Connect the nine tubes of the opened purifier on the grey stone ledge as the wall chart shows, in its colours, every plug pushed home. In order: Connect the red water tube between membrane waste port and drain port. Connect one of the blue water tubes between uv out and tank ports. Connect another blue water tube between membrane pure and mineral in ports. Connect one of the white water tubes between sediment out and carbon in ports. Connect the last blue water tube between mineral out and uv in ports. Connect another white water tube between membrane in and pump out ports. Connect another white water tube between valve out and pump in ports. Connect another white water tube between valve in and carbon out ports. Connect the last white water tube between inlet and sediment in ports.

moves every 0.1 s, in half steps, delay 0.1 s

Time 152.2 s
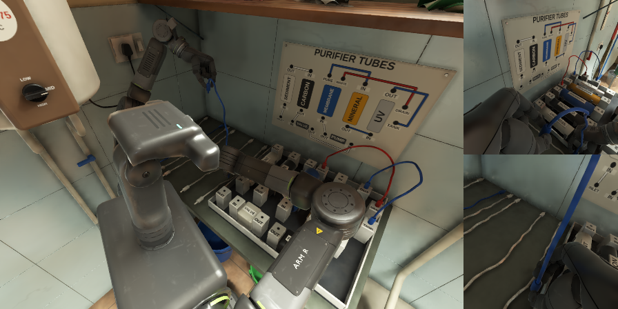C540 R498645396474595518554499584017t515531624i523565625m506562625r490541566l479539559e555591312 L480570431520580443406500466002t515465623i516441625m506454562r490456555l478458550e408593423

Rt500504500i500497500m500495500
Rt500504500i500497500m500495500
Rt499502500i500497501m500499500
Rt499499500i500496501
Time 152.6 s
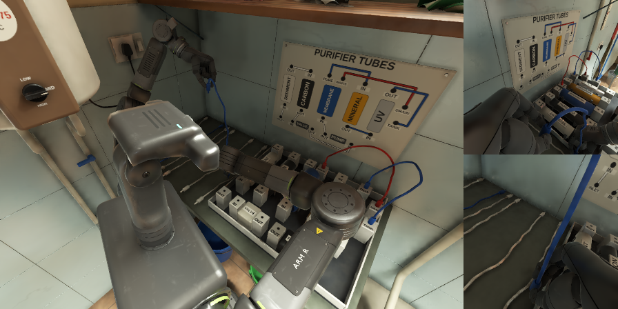C540 R498645396474595518554499584010t516535625i523561625m506558626r490541566l479539559e555591312 L480570431520580443406500466002t515465623i516441625m506454562r490456555l478458550e408593423

Ri500495500
Rt501506499i500498499m500497499
Rt502514496i499497498m500494498r500500498l500500498
Rt502515496r500500497l501500497
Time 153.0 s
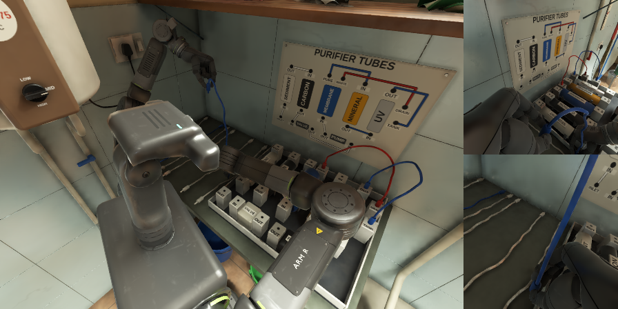C540 R498645396474595518554499584008t515534625i524559626m506557625r490541566l479539559e555591312 L480570431520580443406500466002t515465623i516441625m506454562r490456555l478458550e408593423

Ri499494498m499494497
Rt501513495i499492497m499493496r500500497l501501498
Rm499492496r500500497l500500498
Rl500500498
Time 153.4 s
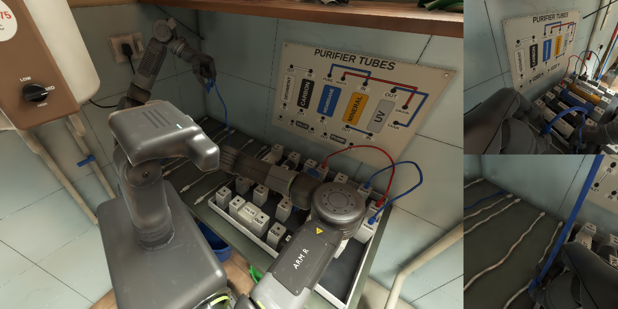C540 R498645396474595518554499584006t515537624i524560625m506556625r490541563l479540556e555591312 L480570431520580443406500466002t515465623i516441625m506454562r490456555l478458550e408593423

Rt501513496m500494498r500500497l500500498
Rl500501498
Rt502514495i498492497r500500497l500501498
Rl500501498
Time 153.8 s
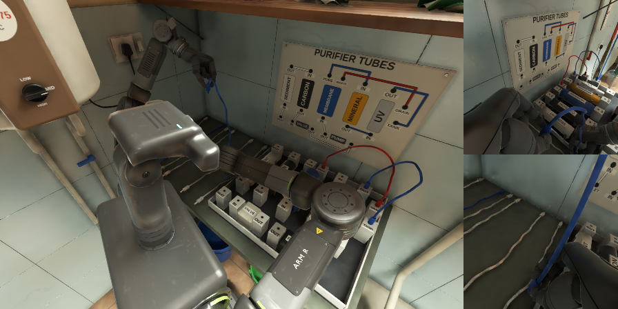C540 R498645396474595518554499584005t515537624i524560625m506555625r490541559l479540553e555591312 L480570431520580443406500466002t515465623i516441625m506454562r490456555l478458550e408593423

Rt502515495i498491497m500494497r500501498l500501498
hold
Rt501515495r499501499
Ri498490497r499501499
hold
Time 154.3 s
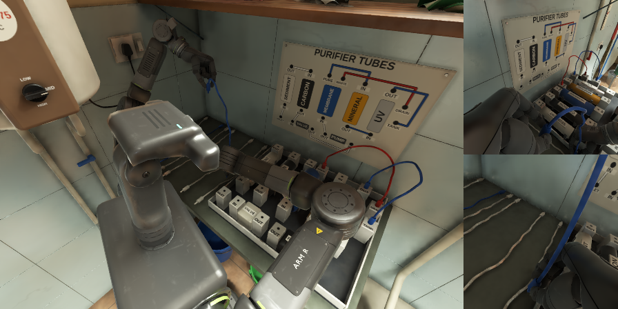C540 R498645396474595518554499584005t516538624i524560625m506555625r490542557l478542551e555591312 L480570431520580443406500466002t515465623i516441625m506454562r490456555l478458550e408593423

Rt501516494m500493496r500501499
Rr500501499
Ri498489496
Rt501517493
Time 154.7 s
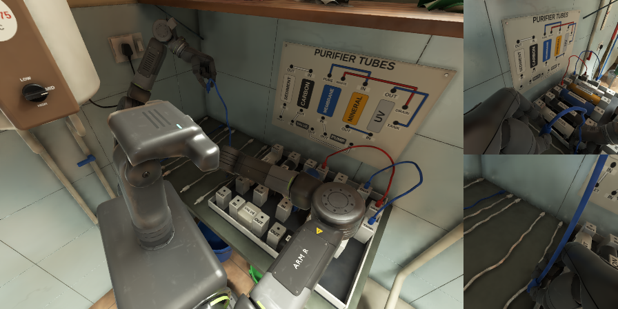C540 R498645396474595518554499584005t516537624i524560625m507555625r490543556l478542551e555591312 L480570431520580443406500466002t515465623i516441625m506454562r490456555l478458550e408593423

hold
hold
hold
hold
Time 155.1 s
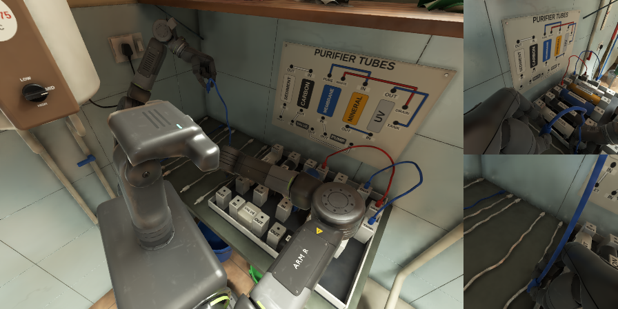C540 R498645396474595518554499584005t516538624i525560625m507555625r490543556l478542551e555591312 L480570431520580443406500466002t515465623i516441625m506454562r490456555l478458550e408593423

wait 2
R507486497500502500500 L509502496500498500500
R514468497 L524508496
R525440497499504497500 L545514494502494501500e503496499
R535420495 L563520491502492501500
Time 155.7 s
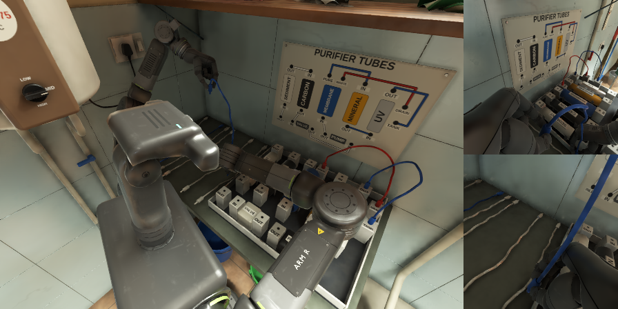C540 R499641396475595518555499584005t516538624i525560625m507555625r490543556l478542551e556590311 L482571431521580443406500465002t515465623i516441625m506454562r490456555l478458550e408593424

R548404494499504497500 L578526486502490501500
R561398492499504497500 L585530483502490501500
R572400492500506496500 L590532482502490501500
R580406492500506496500 L588532481503490499500t503487496i502513496m500501501
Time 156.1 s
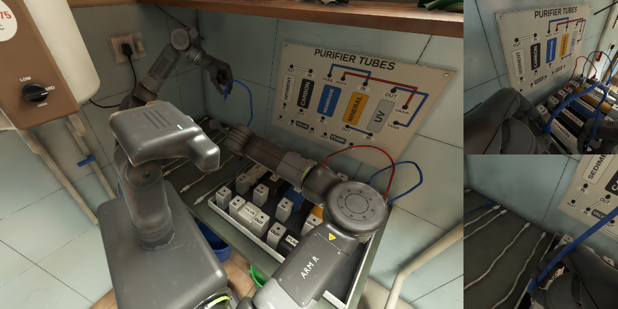C540 R509624395477596518557498582005t516538624i525560625m507555625r490543556l478542551e557583306 L497576429523581446408499460002t515465623i516441625m506454562r490456555l478458550e411592424

R587414491500506496500 L588534481503488499500t503488496i502511496
R594422491500506496500 L588532478504488500500t502485495i502514495
R600430488500506496500 L587532475503488502500t501487496i502513496
R605436488500506496500 L587532475502490501500i502513495e537486504
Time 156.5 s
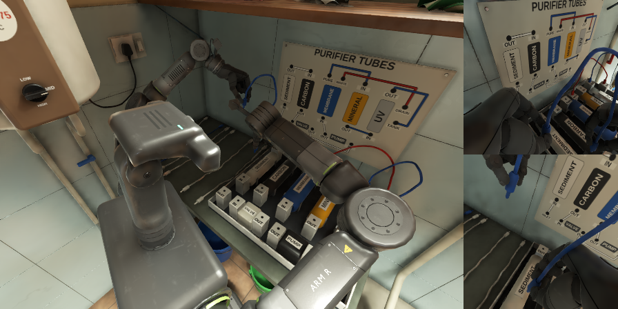C540 R526608394481596519560496580005t516538624i525560625m507555625r490543556l478542551e560577298 L514583426526582449411500453002t516465623i516441625m506455563r490456555l478458550e418591426

R608444487499506495500 L584536476502490501500t501489496i502512496
R612450488499506495500 L584536476503488499500
R613460486 L584536476503488499500t501486495i502515495
R618464486500506496500 L584538476502488501500t501487496i502513496
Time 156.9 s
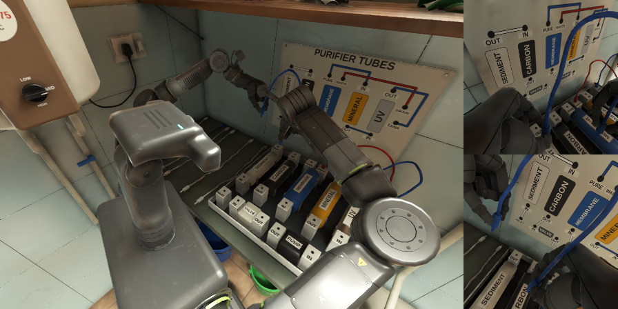C540 R547598393484597519563495577005t516538624i525560625m507555625r490543556l478542551e563576292 L531590422529583452415499447002t516465623i516441625m506455563r490456555l478458550e426588426

R620476486500506496500 L584538476502490501500t501489496i502512496
R620484486500506496500 L584542476503490502500t501487496i502513495
R619496485500506496500 L582542477504490500500e560486494
R617504484500506496500 L580544476503488502500t501484494i503516493
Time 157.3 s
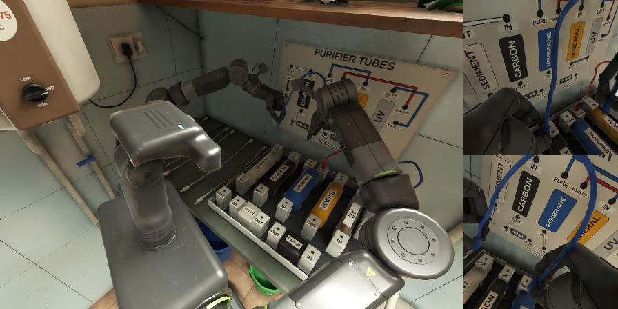C540 R573594390487597519566494575005t516538624i525560625m507555625r490543556l478542551e566578288 L549599418531584455419499441002t516465624i516441625m506455563r490456555l478458550e440586426

R614522482500506496500t502516494i497488495 L578544475503488499500t502481492i504519492
R609536481500506496500 L578548475502488501500t502478491i504521491
R600554481500506496500 L574552477503490499500t502481493i503518493
R590568482501506494500 L572556478502490501500t502483494i500517493m500500499
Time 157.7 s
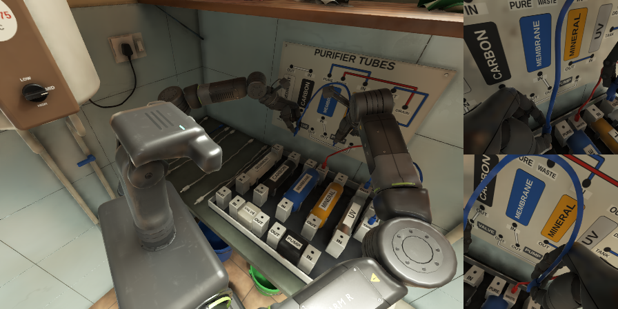C540 R592599388490598520568493573005t516537624i525559625m507555625r490543556l478542551e569582287 L563608414533584458423499436001t515464623i520441625m506455563r490456555l478458550e449585425

R574584481501506494500 L566562479503488499500t503487495i498514494
R558594481500506496500 L562566479503488502500t504489497i498511496
R541598482500506496500 L550570483503490502500t504487496i501513496e550510486
R528592484500506496500t501518493i498491497 L539564486502492501500t503488496i502511496
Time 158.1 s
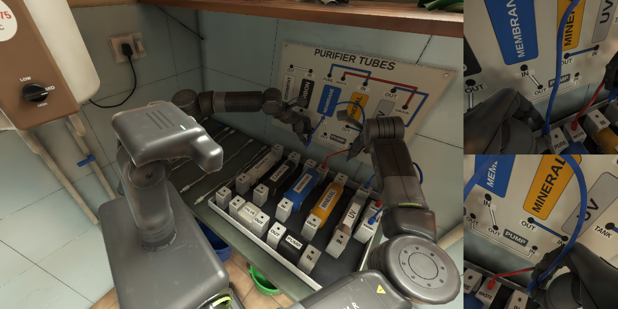C540 R606616385493598520571491570005t516537624i525559625m507555625r490543556l478542551e573590284 L575620411535585462428499431002t516465624i516441625m506455562r490456555l478458550e460587423

R518572490 L525552489503492499500
R510550492 L514532492t501489496
R503524495 L505516496
hold
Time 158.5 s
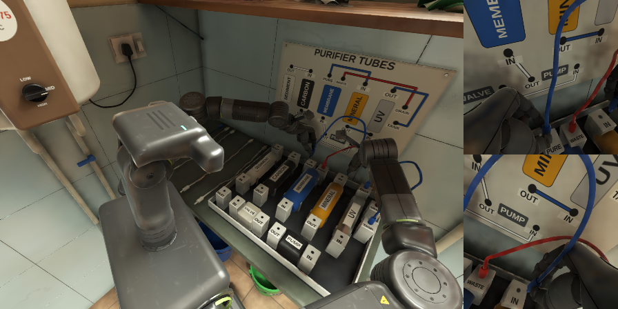C540 R609629383495598520572489569005t516538624i525560625m507555625r490543556l478542551e576598280 L580629410537586465430500428002t517465624i516441625m506455562r490456555l478458550e466589421

R498498499
hold
hold
hold
hold
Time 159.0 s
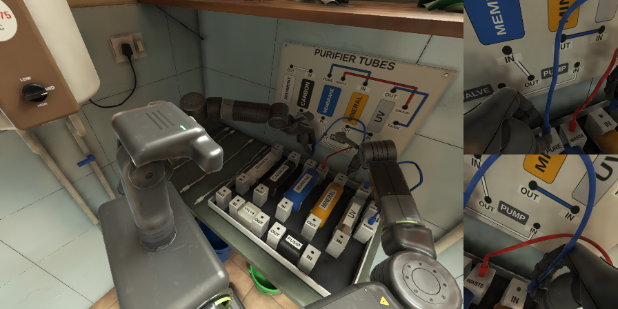C540 R610630383495598520572489569005t516538624i525560625m507555625r490543556l478542551e576598280 L581630410537586465430500428002t517465624i516441625m506455562r490456555l478458550e467589421

L498496499
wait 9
Lt500488496m500500501
hold
hold
hold
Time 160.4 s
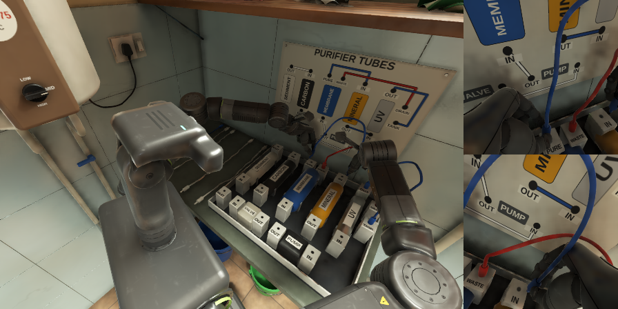C540 R610630383495598520572489569005t516538624i525560625m507555625r490543556l478542551e576598280 L580630410537586465430500428002t516465624i516441625m506455563r490456555l478458550e467589421

hold
hold
hold
hold
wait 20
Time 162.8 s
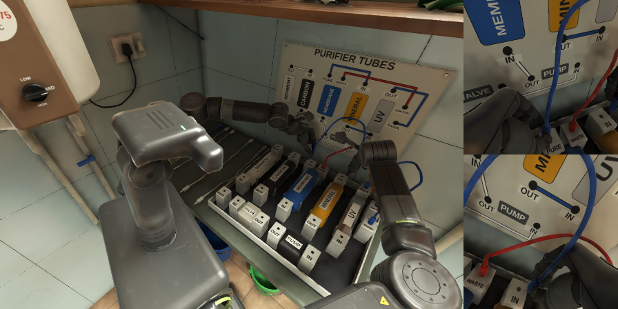C540 R610630383495598520572489569005t516538624i525560625m507555625r490543556l478542551e576598280 L580630410537586465430500428002t516465624i516441625m506455563r490456555l478458550e467589421

hold
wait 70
R492502505499500497500 L501506498497500493500
R488508512499500495500 L504512498494500487500
R485512517497502493500 L505520499491500483500
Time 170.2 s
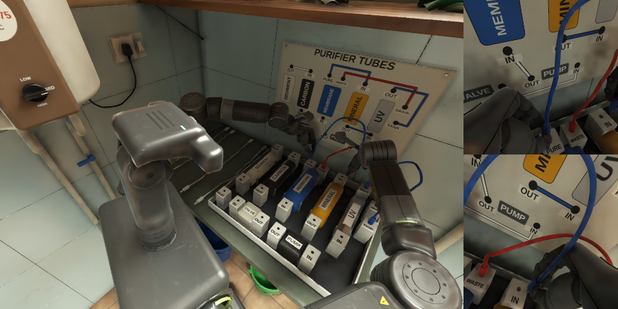C540 R609630383496598520572489569005t516538624i525560625m507555625r490543556l478542551e576598280 L581630410538585464430501428002t516465624i516441625m506455563r490456555l478458550e466589421

R486514515497502493500 L505520499491500483500
R490512508 L504520498
R495512501 L502516497
R499514497 L499512497
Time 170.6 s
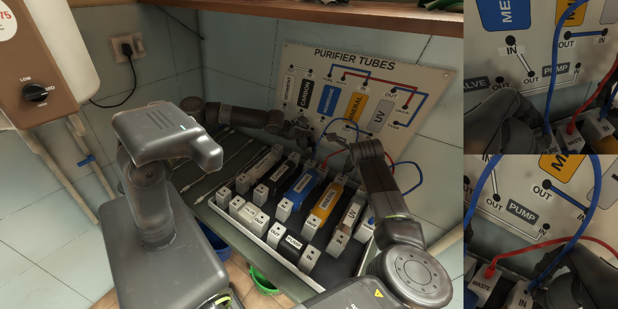C540 R607633386500598518572488568005t516538624i525560625m507555625r490543556l478542551e575599283 L582634409546579460431504428002t516465624i516441625m506455563r490456555l478458550e465595423

R500514496 L499514497
R499512497 L498512499498500499500
R499510497 L498510499
L498508499500500500500t501485494i502514495
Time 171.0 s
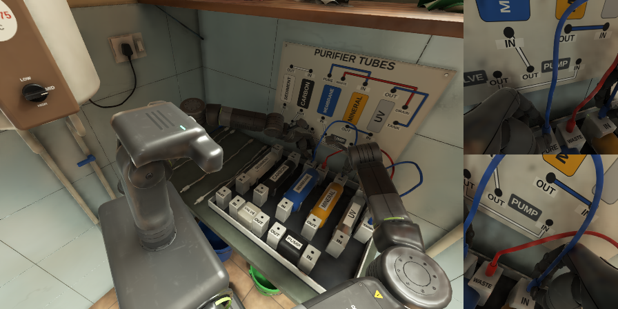C540 R607635386500598519572487568005t516538624i525560625m507555625r490543556l478542551e575600282 L582636409546579460431504428002t516465624i516441625m506455563r490456555l478458550e465596423

Lt501482493i502517494
Lt502479491i503519492
R498506499 L499506497t502477490i504523490
Lt502475489i505526488
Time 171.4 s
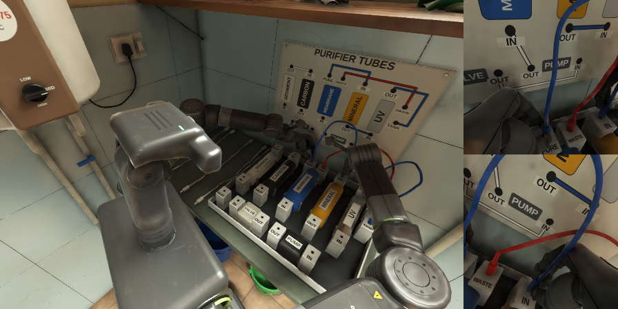C540 R607636386500598519572487568005t516538624i525560625m507555625r490543556l478542551e575600282 L582637409547579460431504428001t516464623i516441625m506455563r490456555l478458550e465596424

Lt502474488i505527487
hold
hold
hold
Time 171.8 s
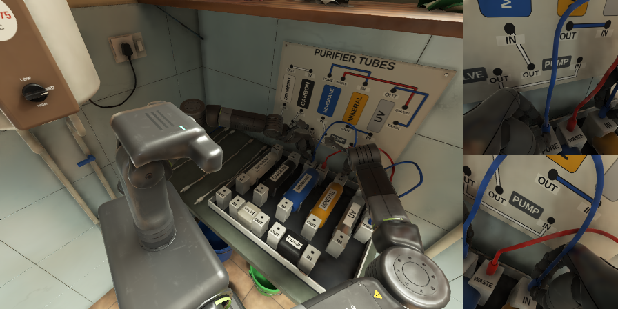C540 R607636386500598519572487568005t516538624i525560625m507555625r490543556l478542551e576600282 L582637409546579460431504428000t516463623i516441625m506455563r490456555l478458550e465596424

R499504497t502520492i497489496m499491496 L498506499e501496498
R499510497t503525489i496486495m498488494 L498510499t502475489i505526488
R499516497t503526489 L498514499
R499520497t503526488 L499520497
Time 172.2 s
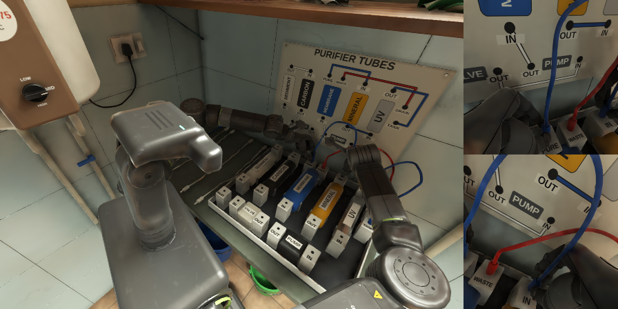C540 R607636386500598519572487568004t516538624i524560625m506555625r490543556l478542551e576600282 L582638409547579460431504428000t516463623i516441625m506455563r490456555l478458550e465596423

R501522498i497481493m501499500 L498524499t502476489i505525488
R503528499t503521490i497481493m501497498 L498528499
R503532499 L500530500
R503534499 L500534500t501477490i505524489
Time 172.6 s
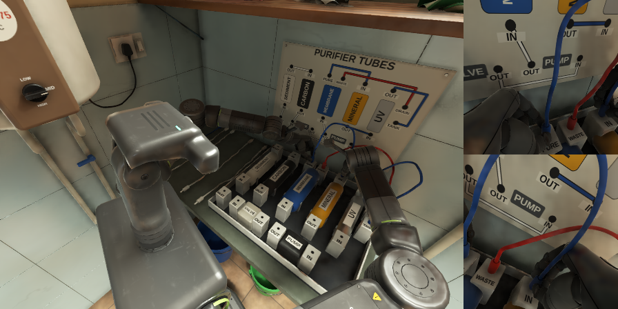C540 R607637386500598520572486568000t516542622i526562626m506548621r490543556l478542551e576601282 L582638409548578460431505428000t517463623i516441625m506455563r490456555l478458550e465597424

Rt502522490i496484494
R503528502 L500526500
hold
Lt499478490i505525489
hold
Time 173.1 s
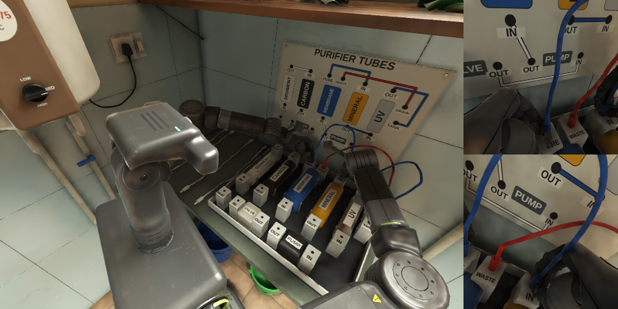C540 R607639386500598520572486568000t516542622i526562626m506548621r490543556l478542551e576602282 L582640409548578460431505428000t518463623i516441624m506455563r490456555l478458550e465598424

R503518502 L500518500
R503510502 L500510500
R503504502 L500504500t498478491
R503498502 L500498500
R503496502t501511496i497492498m500498500 L500496500t499488496i503513496
